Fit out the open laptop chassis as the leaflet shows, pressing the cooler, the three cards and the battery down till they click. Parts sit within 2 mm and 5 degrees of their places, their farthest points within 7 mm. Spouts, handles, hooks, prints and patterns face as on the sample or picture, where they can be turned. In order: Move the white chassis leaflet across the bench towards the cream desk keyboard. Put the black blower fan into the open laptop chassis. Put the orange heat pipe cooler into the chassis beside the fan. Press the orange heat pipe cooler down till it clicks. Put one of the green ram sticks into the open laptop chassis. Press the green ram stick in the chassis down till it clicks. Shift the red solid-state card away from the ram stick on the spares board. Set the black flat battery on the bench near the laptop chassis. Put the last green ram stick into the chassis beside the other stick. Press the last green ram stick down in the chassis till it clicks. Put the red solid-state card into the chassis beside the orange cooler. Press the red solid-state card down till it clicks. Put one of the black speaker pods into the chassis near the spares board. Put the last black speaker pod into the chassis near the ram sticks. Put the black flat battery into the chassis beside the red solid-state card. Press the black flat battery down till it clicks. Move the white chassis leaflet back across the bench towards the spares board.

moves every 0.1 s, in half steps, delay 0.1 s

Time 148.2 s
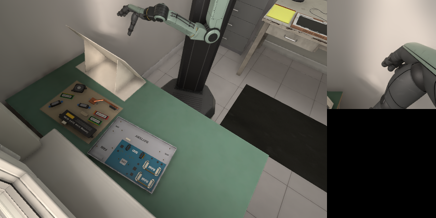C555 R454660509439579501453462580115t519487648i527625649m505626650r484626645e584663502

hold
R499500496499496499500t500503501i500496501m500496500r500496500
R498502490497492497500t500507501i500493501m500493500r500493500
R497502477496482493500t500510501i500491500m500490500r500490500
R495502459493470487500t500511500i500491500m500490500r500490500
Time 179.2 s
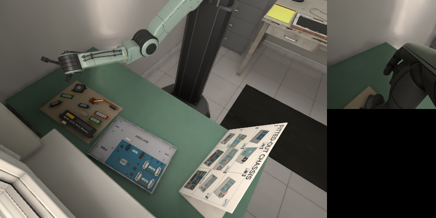C555 R397681418459591508514498599029t522523628i522590630m508552589r487548580e490641433

R500542500e501540498
R500540500e501540498
R500538500e501540498
R500538500e501540498
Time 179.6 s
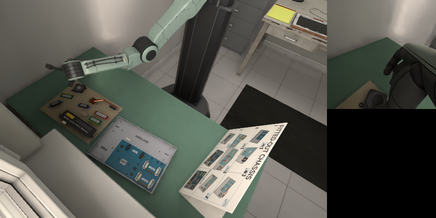C555 R397690418459591508514498599029t522523628i522590630m508552589r487548580e490650432

R500538500e501540498
R500534500e501540498
R500526500e501538498
R500518500e501526498
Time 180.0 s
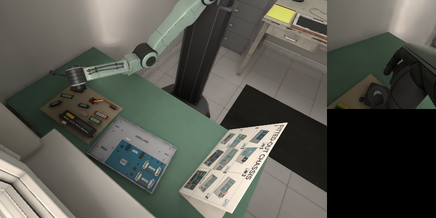C555 R397697418459591508514498599029t522523628i522590630m508552589r487548580e490657432

R500510500e501512498
hold
hold
R498506499502500501500t499499502i499501502
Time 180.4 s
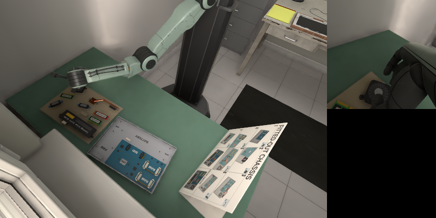C555 R397699418459591508514498599029t522523628i522590630m508552589r487548580e490660432

R496512500t497496507i499503506
R494520499i499503506
R496526500t497498504
R499524502
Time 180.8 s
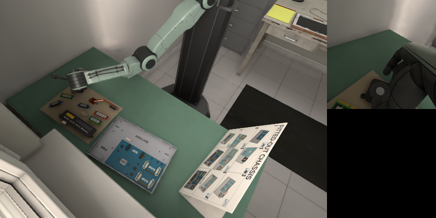C555 R396702418458591508514497599034t520519634i521593636m508552589r487548580e489659432

R500522500
R500518500t501500500
R500510500t502499500
hold
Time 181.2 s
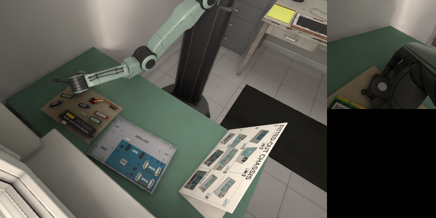C555 R396707418458590508514498599034t519519635i521594637m508552589r487548580e489660432

R500504500t501499501
Rt501499501
hold
Rt501501497i501499497
Rt501505493i501495493
hold
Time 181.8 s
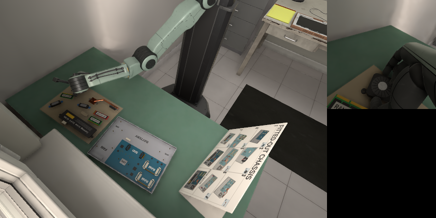C555 R396707418458591508514498599033t521520634i521593635m508552589r487548580e489660432

Rt500500501i500500501
Rt499501503i500497502m500500499r500500498
Rm500500497r500500496
Rt500503500i501496499m500500496
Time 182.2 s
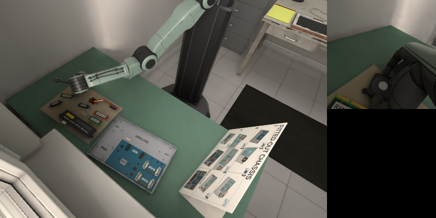C555 R396707418458591508514498599030t521522632i521590633m508552589r487548579e489660432

R500496500t500503499r500500497
R500488500m500500497r500501498
R500480500t500503499r500501498
R500474500t500504499i500497499m501501498r500501498
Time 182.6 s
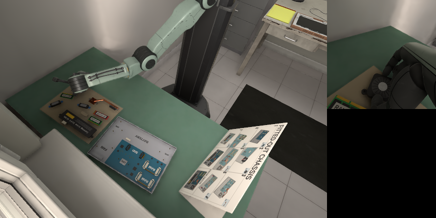C555 R396706418458591508514498599029t521523632i522589633m508552584r487549575e489660432

R500478500i500496499m501501498r500501498
R500482500t500505498i500495498m500500497r500501498
Rt501506498m500500497r500500498
Rt501507498i501494498m500500497r500500498
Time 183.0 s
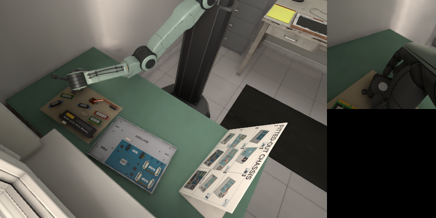C555 R396701418458591508514498599029t521522632i522589633m508553582r487550573e489659432

Ri501493498r500500498
Rt500508498m500501498r499501498
R501498498t500509498i501492497m500501498r499501498
R502494496500496500500
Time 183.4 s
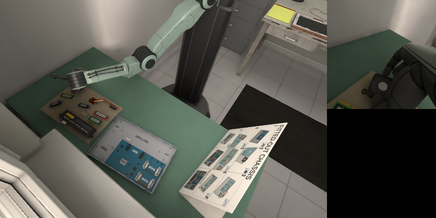C555 R396701418458591508514498599030t521523632i521590633m508554578r486551569e489659432

R503488493500488500500
R510482483499476502500t501509498m500500499r500501499
R519480469499464502500
R529482454500454500500
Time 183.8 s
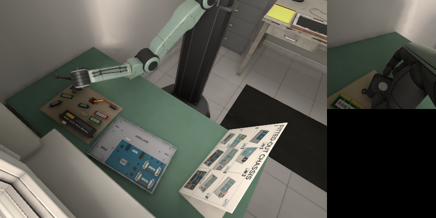C555 R398697414457590500496498600030t522523632i522590632m508554577r486552568e495666434

R535484441500446500500
R539488432500440500500
R542492427500438500500
R542494427499438502500
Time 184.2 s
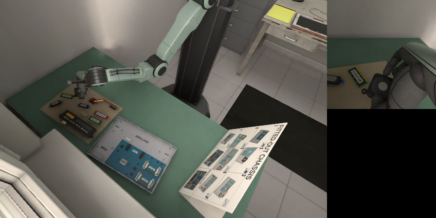C555 R407695398462591482453498588030t522523632i522589632m508554576r486552568e507677436

R542496427499436502500
R540498426500436500500
R541498424498436499500
R540500426498436499500
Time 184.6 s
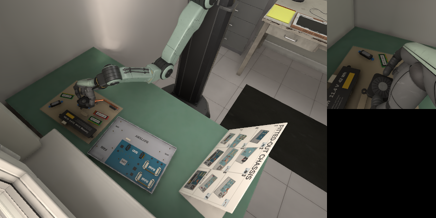C555 R417694381475591466417498555030t522523632i522589632m508554576r486552568e514683440

R540500426498436499500
R539500423498436499500
R539502423498436499500
R538504425498436499500
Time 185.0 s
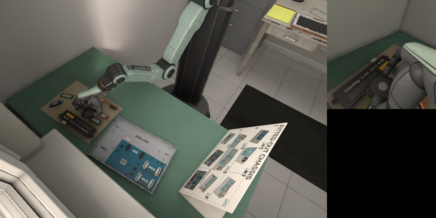C555 R427694363494591459400497509030t522523632i522589632m508554576r486552568e516684441

R538504425499436497500
R539506423499436497500
R539506423499436497500
R537508427499436497500
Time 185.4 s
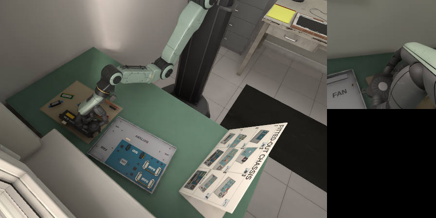C555 R437695346515591462408498460030t522523632i522589632m508554576r486552568e511680438

R534510430499436497500
R530516437499440497500
R525518448496446498500
R517518464496454498500
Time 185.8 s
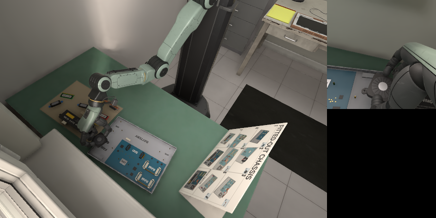C555 R445698332531591473436499423030t522523632i522589632m508554576r486552568e504671431

R510518480499466497500
R503514493501480498500
R501508498501490498500
hold
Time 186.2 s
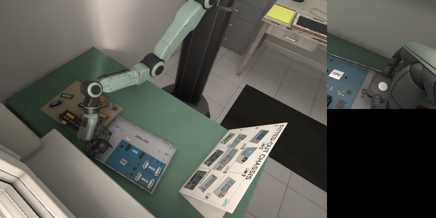C555 R447701330536591479451499413030t522523632i522589632m508554576r486552568e499666428

hold
R500502500500500500500
hold
R500500500
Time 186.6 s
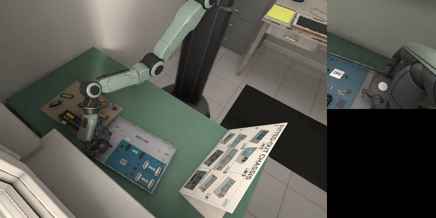C555 R446702330536591479452499412030t522523632i522589632m508554576r486552568e499666428

hold
R502502501
R503506499500498500500
R503512499
R503516499
R503518499
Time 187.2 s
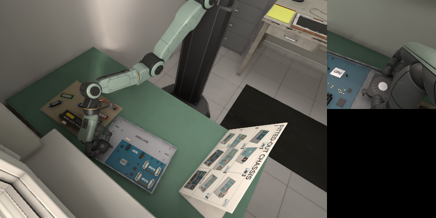C555 R447703330536591480453499412030t522523632i522589632m508554576r486552568e499666428

R500514500
R500510500
R500506500
R500502500t499509497i501492498m500500499r500500499
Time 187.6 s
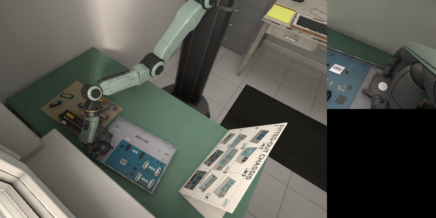C555 R447707330537591480452499412030t522523632i522589632m508554576r486552568e499666428

hold
R500500500
hold
Rt500507498i501494498
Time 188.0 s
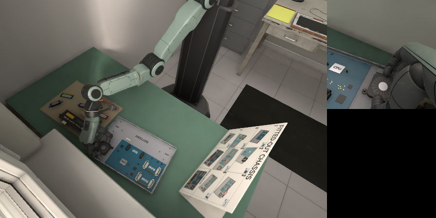C555 R447707330536591480452499412030t521522632i522590633m508554576r486552567e500666428

Rt500502500i500498500
Rt500500501i500500501
Rt499499502i499501502
Rt498499503i500502503
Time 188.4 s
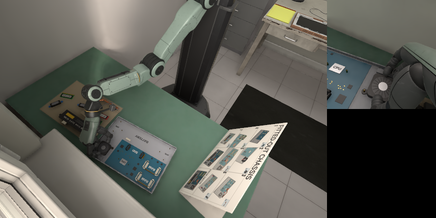C555 R447707330536591479452499412030t522522632i521589633m508554576r486552567e500666428

Rt499498502i499502502m500499503r500499502
R500498500m500499506r500498505
R500492500t500499501m500499505
R499482502i500501500m500500505r500499505
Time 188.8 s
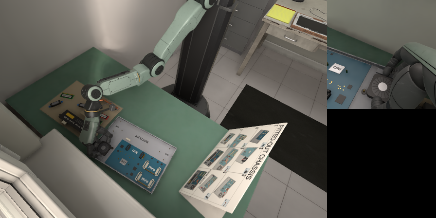C555 R447707330536591480452499412033t520520635i521592636m508553580r486550571e499666428

R498476513t500499500m500500506r501499505
R499474521m500500506r501499506
R499480521i500501501m500500505
R499488515r500499503
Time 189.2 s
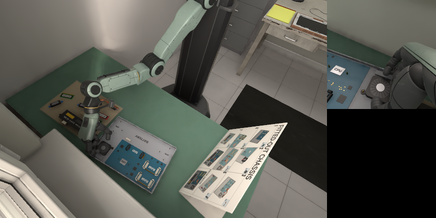C555 R447701333536591479452499412034t520519635i521593636m508553587r487549577e499667430

R500496509
hold
hold
Rm500500501
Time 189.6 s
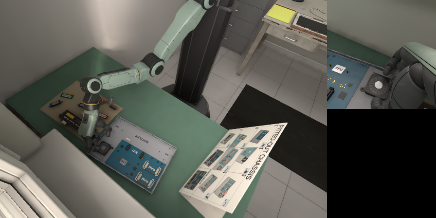C555 R447700334536591479452499412034t520519635i521593637m508553589r487548579e499668431

Rt501502496i501499497
R499494502502504501500t501505494i501495494
R496488509503512504500t501504495
R491486524504522506500t501503497i501496497
R487484540505532507500t501502499i501497499
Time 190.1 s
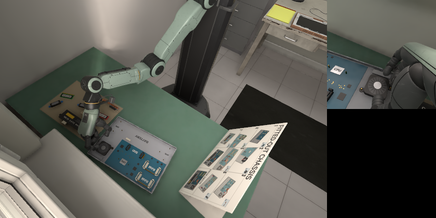C555 R446699335534592479449499414028t521524630i522589631m508553590r487548579e501669431

R479486557509542509500i500496500
R474490567512550512500t500502500i500497500
R472494577514556511500t500501500i500499500
R469496583515560510500t500503499i500498499m500500499r500500499
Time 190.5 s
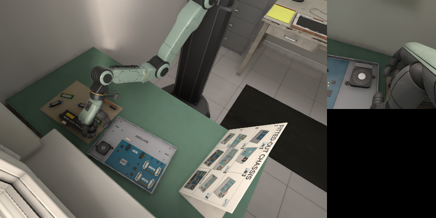C555 R441696347520595476425499434024t522526629i522585630m508553590r487548579e508678437

R466498584517560510500t500501500i500499500m499500500r500500501
R467500582518558509500i500499500r500500501
R468500580520558505500t500500501i500501500
R467502582521560503500i500501500
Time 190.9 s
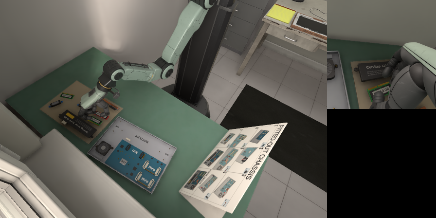C555 R432696368502598482402498480021t522527629i523584630m507553589r487548580e514683440

R466502584521560501500
R467506582522558500500
R468510576521556497500
R471514568518554495500
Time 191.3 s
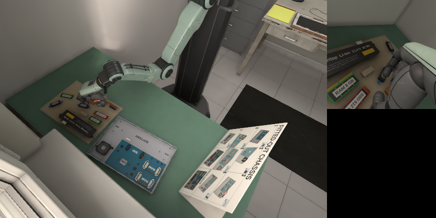C555 R425697387497600497403498525021t522528629i523584630m507553590r487548580e511680438

R479518552515544496500
R485520535512532497500
R490518520508520497500
R496512509504510497500
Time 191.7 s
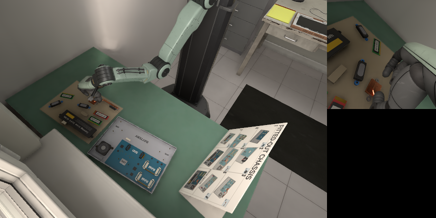C555 R421701398501600507415497552021t522528629i523584630m507553590r487548580e507676435

R499506502503504499500
hold
hold
hold
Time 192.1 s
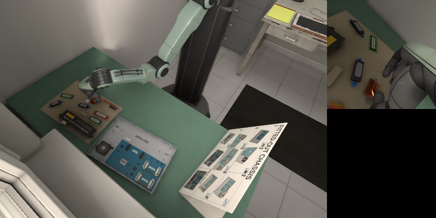C555 R420702398501600508416497555021t522528629i523584630m507553590r487548580e507676435

R502508501
R504518502498502499500
R504526502
R502528501
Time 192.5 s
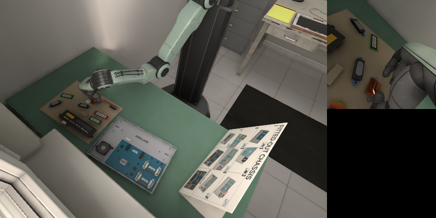C555 R421704398502600507417497556021t522528629i523584630m507553590r487548580e508677436

R500522500
R500514500
R500506500
hold
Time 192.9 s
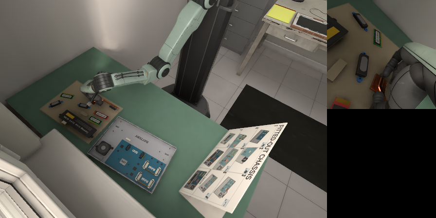C555 R421709399502600507417498556021t522528629i523584630m507553590r487548580e508678437

hold
Rt500504500i500497500
Rt500505500i500495501
hold
Rt500498500i501495500
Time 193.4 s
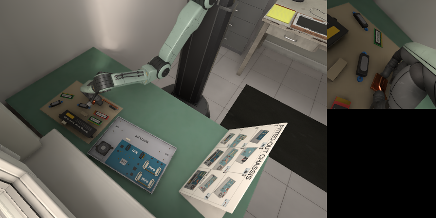C555 R421709398502600507417497556017t522531629i523582631m507553590r487548580e508678436

Rt501502498i501496498m501500499r500500499
Rm501500497r500501497
Rt500506498r500500497
Ri501495499m500500497r500500497
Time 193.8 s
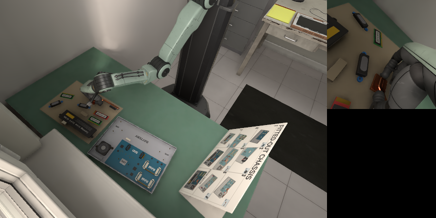C555 R421709398502600507417497556018t523530629i523581630m508553588r487549578e508678437

R500498500i501494498m500500497r500500497
R500492500t500506498
R500480500
R500470500t501507497i501492497m500500498r500501498
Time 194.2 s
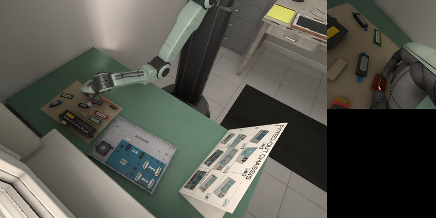C555 R421708399502600507417497556017t523530629i523581631m508553584r487549575e508677436

R500468500
R500472500t500508497i501491497m500500498
R500482500
Rt500510496i501490496m500500498r500500499
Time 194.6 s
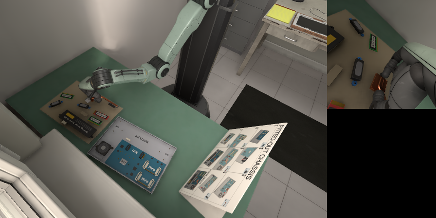C555 R421701399502600507417497556017t523530629i523581631m508553582r487550573e507676435

hold
hold
R499494502500494500500t500512496i502488495m500500499r500501498
R497488505500486500500
